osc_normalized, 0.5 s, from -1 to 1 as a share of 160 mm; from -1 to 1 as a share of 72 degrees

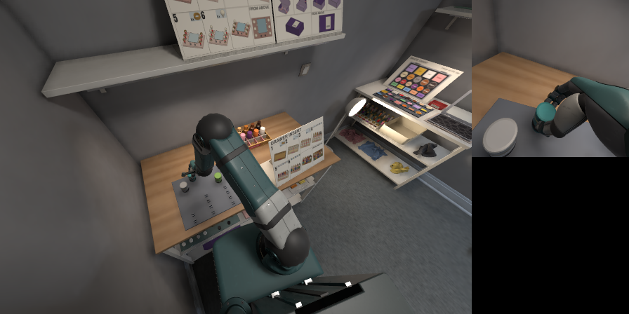R 570 268 65, 2 38 -92, 100 -4 0, 37, tips 15 19 124, 24 71 125, 6 71 126. Base. Head -16 51. Camera 13 152 859, 60 -17 -78, -27 -96 0

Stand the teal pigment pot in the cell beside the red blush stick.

[0.026, -0.053, 0.261, -0.001, -0.001, -0.015, 0.56, 0.000, 0.018, -0.001, -0.002, -0.016, -0.002, 0.000, -0.015, -0.004, 0.000, 0.000, 0.000, 0.000, 0.000]
